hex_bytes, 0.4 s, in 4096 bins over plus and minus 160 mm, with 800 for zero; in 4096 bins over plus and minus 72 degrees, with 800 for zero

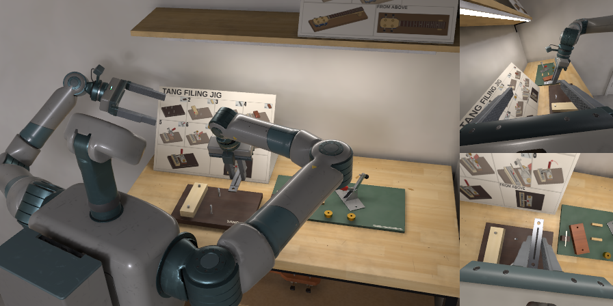R -31 997 1378, 10 94 34, 96 -1 -27, 25. L -274 810 1496, 94 34 -8, -11 8 -99, 128. Base. Camera 1114, -3 55 83, 100 6 0

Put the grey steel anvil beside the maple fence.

6A43D680E8108077FAFF7800800800800800800000800800800
